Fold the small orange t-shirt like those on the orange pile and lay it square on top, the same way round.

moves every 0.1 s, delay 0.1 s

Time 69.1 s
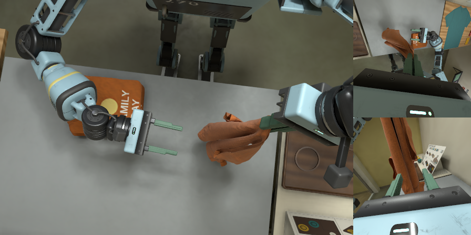C584 R504722258598502480480500402053e402741327 L539646262456590496414459532003e610648298

R519498491498500495500
R521497491497500494495
R521497491497499494500
R522498492497499494500
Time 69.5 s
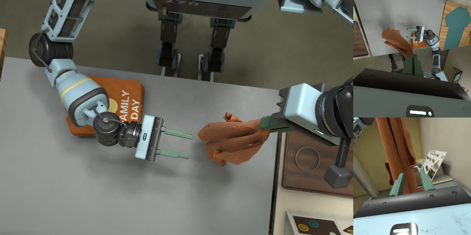C584 R511722254598493480480497402040e411746323 L539647262456590496414459532003e610648298

R522498493498500495500
R522497494498500497500
R522497495499500498500
R522497495500500499497
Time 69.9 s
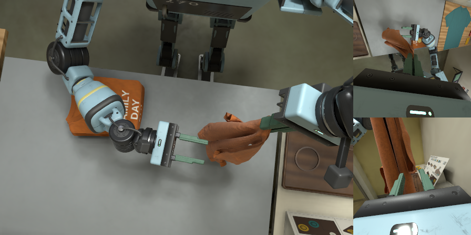C584 R521720251597486482481495402040e421750319 L539647262456590496414459532003e610648298

R521497496500500500497
R518496497
R513498498
R509498499
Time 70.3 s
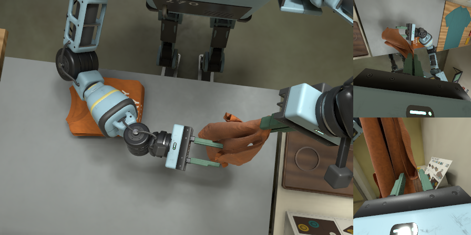C584 R530719249597485482481495402037e428749315 L539647262456590496414459532003e610648298

hold
R501500500
hold
hold
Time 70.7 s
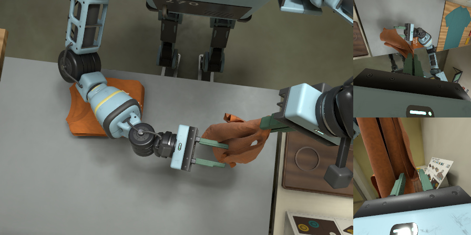C584 R533719249597485482481495402037e429749314 L539647262456590496414459532003e610648297

hold
hold
hold
hold
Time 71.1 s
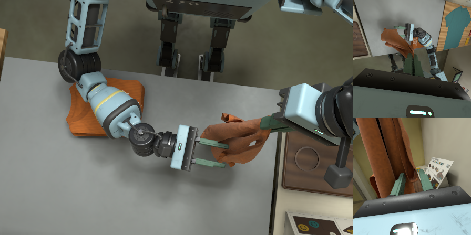C584 R533719249597485482481495402037e429749314 L539647262456590496414459532003e610648297

hold
hold
hold
hold
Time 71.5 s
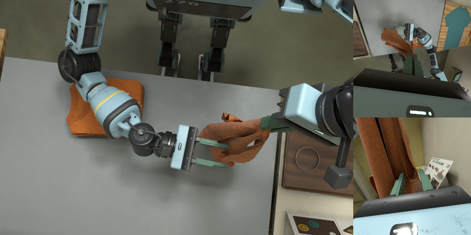C584 R533719249597485482481495402037e429749314 L539647262456590496414459532003e610648298

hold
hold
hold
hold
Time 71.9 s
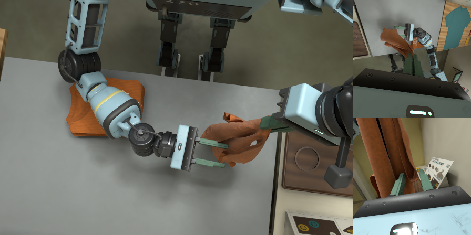C584 R533719249597485482481495402037e429749314 L539647262456590496414459532003e610648298

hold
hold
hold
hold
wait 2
